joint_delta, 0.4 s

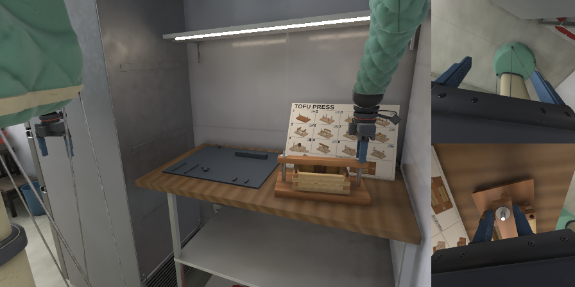R joints 30 85 -64 81 91 -55 87, 532 -857 937, 0 0 -100, -100 5 0, 35. L joints 24 61 -70 139 41 -86 74, 366 228 965, 0 0 -100, 0 -100 0, 110. Torso joints 945. Base. Camera -425 -631 1265, 92 27 -28, 26 -96 -5

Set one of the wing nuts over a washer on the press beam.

R513542520560499465490500 L500501500500500501500500 B500500500
